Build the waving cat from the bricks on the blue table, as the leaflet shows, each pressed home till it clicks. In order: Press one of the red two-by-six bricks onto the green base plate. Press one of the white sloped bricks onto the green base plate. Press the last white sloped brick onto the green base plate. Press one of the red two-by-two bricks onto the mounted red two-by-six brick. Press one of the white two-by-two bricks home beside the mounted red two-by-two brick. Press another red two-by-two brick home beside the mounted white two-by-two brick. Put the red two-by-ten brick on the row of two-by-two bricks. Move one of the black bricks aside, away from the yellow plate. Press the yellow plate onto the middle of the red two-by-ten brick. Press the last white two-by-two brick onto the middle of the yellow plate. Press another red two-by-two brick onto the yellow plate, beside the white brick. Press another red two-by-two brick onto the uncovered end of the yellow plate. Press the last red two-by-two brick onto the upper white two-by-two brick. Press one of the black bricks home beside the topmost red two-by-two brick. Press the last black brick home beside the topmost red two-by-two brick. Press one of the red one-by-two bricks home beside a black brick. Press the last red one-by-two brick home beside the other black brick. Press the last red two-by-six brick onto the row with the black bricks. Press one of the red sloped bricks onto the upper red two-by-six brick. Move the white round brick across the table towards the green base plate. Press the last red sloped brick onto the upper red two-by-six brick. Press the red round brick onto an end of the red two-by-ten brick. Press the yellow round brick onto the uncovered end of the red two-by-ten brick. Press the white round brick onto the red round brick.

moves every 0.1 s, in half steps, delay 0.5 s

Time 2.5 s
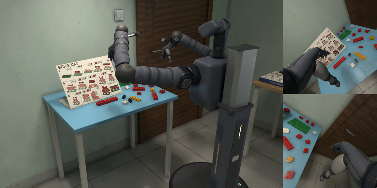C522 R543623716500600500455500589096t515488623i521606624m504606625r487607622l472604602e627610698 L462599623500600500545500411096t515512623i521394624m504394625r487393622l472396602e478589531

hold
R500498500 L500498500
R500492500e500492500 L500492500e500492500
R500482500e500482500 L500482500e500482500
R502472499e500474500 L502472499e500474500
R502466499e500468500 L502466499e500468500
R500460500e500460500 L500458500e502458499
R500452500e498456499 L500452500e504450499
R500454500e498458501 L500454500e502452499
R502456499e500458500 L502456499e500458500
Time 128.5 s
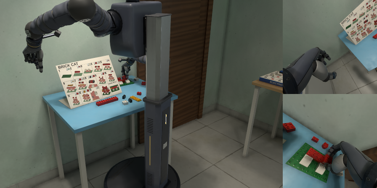C522 R462665745500600500448500585026t515526624i524566625m506566625r490542557l479541552e534614671 L373585543500600500558500419031t515485624i515422625m506457574r490460566l479460559e447512480

hold
R499502498500498500500
R497502497
R498502499
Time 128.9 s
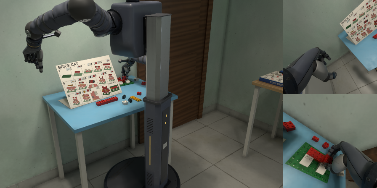C522 R462666745500600500448500585025t515525624i523566625m505566625r490543556l478541551e534614671 L373585543500600500558500419031t515485624i515422625m506457574r490460566l479460559e447512480

R499502502
R501502502
R504502499
R502508499
R500514500
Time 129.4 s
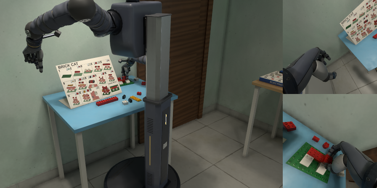C522 R462666745500600500447500585025t515525624i523566625m505566625r490543556l478541551e534614671 L373585543500600500558500419031t515485624i515422625m506457574r490460566l479460559e447512480

R500520500
R500524500m501483494
R500520500
hold
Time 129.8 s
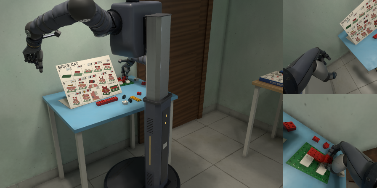C522 R462666745500600500447500585025t515525624i523566625m505566625r490543556l478541551e534614671 L373585543500600500558500419031t515485624i515422625m506457574r490460566l479460559e447512480

R500514500
R499508498
R499506498m499483492
R499502498
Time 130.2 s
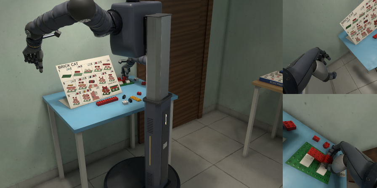C522 R462667745499600501447499585025t515525624i523565625m505565624r490543556l478541551e534614671 L373585543500600500558500419031t515485624i515422625m506457574r490460566l479460559e447512480

hold
hold
hold
R500502500t501520494i499490497m499491496
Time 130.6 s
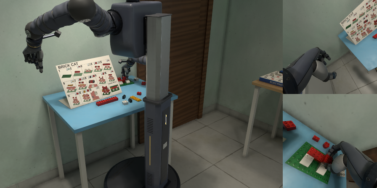C522 R462667745500600500447499585025t516525624i523565625m507565625r490543556l478541551e534614671 L373586543500600500558500419031t515485624i515422625m506457574r490460566l479460559e447512480

R500500500t500499500i500499500m500499500
Rt500499500i500501500m500501500
Rt500498500i500503500m500502500
R500498500t500498500i500504500m500504500
R501494502500498500500t500493500i500508500m500508500r500499502l500499501
R503470503499496502500t500490500i500510500m500511500r500497503l501498505
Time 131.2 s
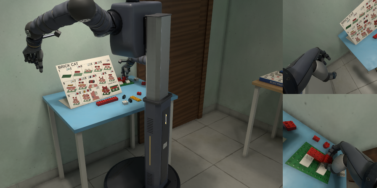C522 R462667745500600500447500585026t516525624i524566625m507566625r490543556l478541551e534614670 L373585543500600500558500419031t515485624i515422625m506457574r490460566l479460559e447512480

R512450507495494505500t500493500r500498506l500499504
R546464524491486511500t500498500r500499504l500499503
R577488543486480516500l500499504
R590508551485478521500r500500502l501499504e579444552
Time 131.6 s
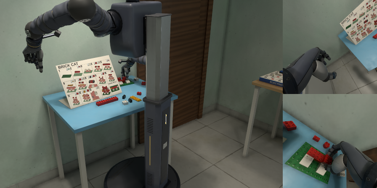C522 R462667745500600500447500585032t516522624i524569625m507568625r490543556l478541551e534614670 L373585543500600500558500419031t515485624i515422625m506457574r490460566l479460559e447512480

R585518549485478519500l501500504e557448548
R562528536487482514500r500500502l501500502
R533530522493490510500r500500502
R512522507r500500502
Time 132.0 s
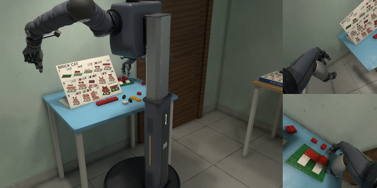C522 R466660747496600497442501582050t516514624i524578625m507579625r490541561l478540555e541610675 L373586543500600500558500419031t515485624i515422625m506457574r490460566l479460559e447512480

R502506501499498502500r500500502
hold
R500500500500500500500
R500504500t499504500i500496500m499496500
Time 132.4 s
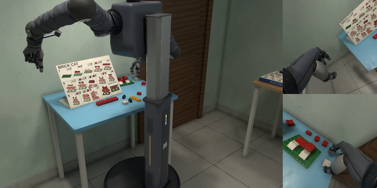C522 R483663757485598484430500571049t516515624i524579625m507579625r490541563l479539559e554600685 L373585544500600500558500419031t515485624i515422625m506457574r490460566l479460559e447512480

R499514498t499505500i500495500m499495500
R499524498500502500500t500505500i500495500m500495500
R499528498t500504500i500495500m500495500
R500528500t500504500i500495500m500495500
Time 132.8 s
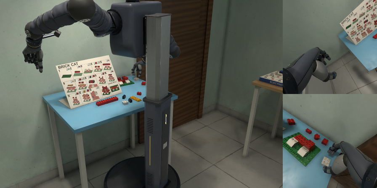C522 R485666758482597482429500570049t516515624i524579625m507579625r490540566l479539560e553600686 L373585543500600500558500419031t515485624i515422625m506457574r490460566l479460559e447512480

R500522500t500504500i500495500m500495500
R500514500t500504500i500495500m500495500
R500506500t500505500i500495500m500495500
Rt500502500i500495500m500495500
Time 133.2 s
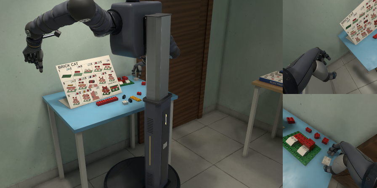C522 R485669758482597483429500570041t515519624i524574625m506575625r490540566l479539560e552601686 L373585543500600500558500419031t515485624i515422625m506457574r490460566l479460559e447512480

Rt500503499i499499499m500499499
R500496500t501508498i499498499m500498499r500500498l500501498
R500472500t501513497i499497499m500497498r500500497l500500497
R495446497500502500500i499495499m500495498l501500497
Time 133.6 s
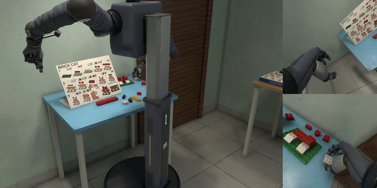C522 R485674758482597483429500571031t515523625i524568625m506569625r490540566l479539560e550602686 L373585543500600500558500419031t515485624i515422625m506457574r490460566l479460559e447512480

R472438483500510500500i499494499m500494498r500500497l501500497
R444442464500516500500r500500497
R425456455500518500500l500500498
R416470453500518500500r500500497l500500498
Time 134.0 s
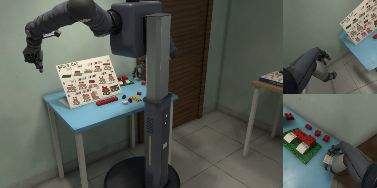C522 R484673757482597483429500571029t515524624i524567625m506567625r490540565l479539559e550602686 L373585543500600500558500419031t515485624i515422625m506457574r490460566l479460559e447512480

R413480452498518501500
R420490454498518501500r500501497l500501498
R440506465500514500500
R460518478500508500500
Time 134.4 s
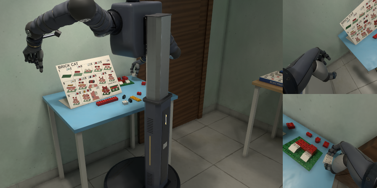C522 R478661754481597484434500575027t515525624i523567625m506567625r490540561l479539555e553601683 L373585543500600500558500419031t515485624i515422625m506457574r490460566l479460559e447512480

R482516488r499501499l500501499
R495506497
hold
Rt500511498r500501499l500501499
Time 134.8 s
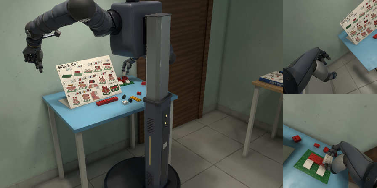C522 R460657744479597486445500583027t515525624i523567625m506567625r491540558l479539553e543609676 L373585543500600500558500419031t515485624i515422625m506457574r490460566l479460559e447512480

hold
hold
R502510499t501520494i499490497m499490497r500500501l500500501
R504520499t503533488i498484495m499485494
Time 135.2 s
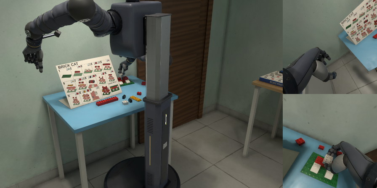C522 R455659740479597487448500585027t515525624i523567625m506567625r490542557l479541552e538612673 L373585543500600500558500419031t515485624i515422625m506457574r490460566l479460559e447512480

R502524499500502500500t504537485i498482494m499483493
R502522501t504537485i498481493m499482492r500501499l501500499
R502520501
R502516501
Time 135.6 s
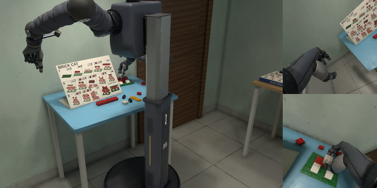C522 R455659741479597487448500585027t515525624i523567625m506567625r490542556l478542551e538612673 L373585543500600500558500419031t515485624i515422625m506457574r490460566l479460559e447512480

R502512501
R501508502
R500504500
hold
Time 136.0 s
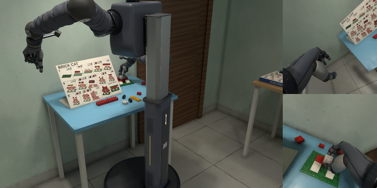C522 R455664741479597487449500586026t515526624i523566625m506567625r490542557l478542552e537613672 L373585543500600500558500419031t515485624i515422625m506457574r490460566l479460559e447512480

hold
hold
R498502501
hold
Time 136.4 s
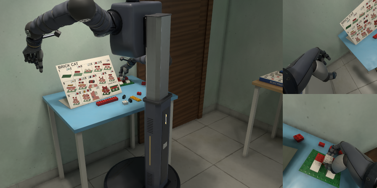C522 R456666741479597487449500586025t515526624i523566625m505566625r490543556l479542551e537613672 L373585543500600500558500419031t515485624i515422625m506457574r490460566l479460559e447512480

R501502502
hold
R501502498
R501508498
R500514500
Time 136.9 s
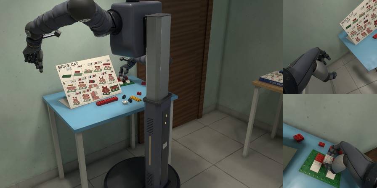C522 R456666741479597487449500586025t515526624i523566625m505566625r490543556l479542551e537613672 L373585543500600500558500419031t515485624i515422625m506457574r490460566l479460559e447512480

R498520501
R498524499
R498520499
hold
R500514500
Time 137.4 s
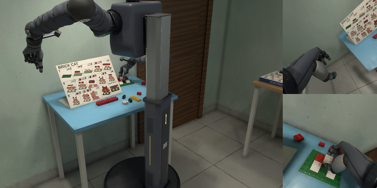C522 R456667741478597487449500586025t515526624i523566625m505566625r490543556l479542551e537613671 L373585543500600500558500419031t515485624i515422625m506457574r490460566l479460559e447512480

R500508500
R500506500
R500502500
hold
hold
